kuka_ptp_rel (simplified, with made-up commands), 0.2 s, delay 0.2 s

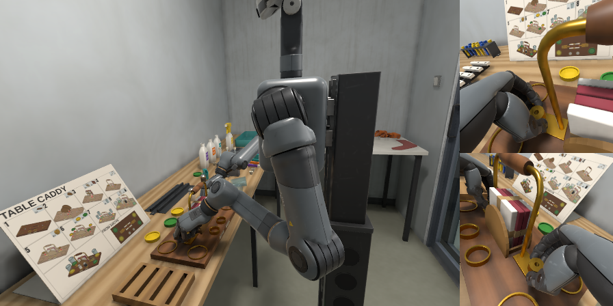R joints 11 73 -60 125 38 -20 38, 395 -135 51, -15 32 -93, 83 56 6, 20, tips 17 31 122, 25 67 124, 6 67 124, -13 41 63. L joints -19 18 -49 116 -44 -74 101, 398 96 52, 27 -20 -94, -72 -69 -6, 19, tips 18 -30 123, 25 -65 124, 6 -66 124, -13 -40 63. Torso joints 738. Base. Camera 16 722 545, 30 -91 -27, -95 -29 -6

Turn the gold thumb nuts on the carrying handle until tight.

R: PTP_REL {A1 -11.40, A2 -15.37, A3 6.38, A4 0.10, A5 -19.75, A6 -13.10, A7 12.58}
R: GRIP(4.8)
R: SET_ring({ring_x 0.0, ring_y 0.5, ring_z -1.5})
L: PTP_REL {A1 4.21, A2 12.45, A3 0.82, A4 3.43, A5 16.49, A6 12.11, A7 -12.79}
L: GRIP(4.5)
L: SET_thumb({thumb_x -1.1, thumb_y -0.7, thumb_z -0.4})
L: SET_ring({ring_x 0.0, ring_y 0.0, ring_z -1.9})
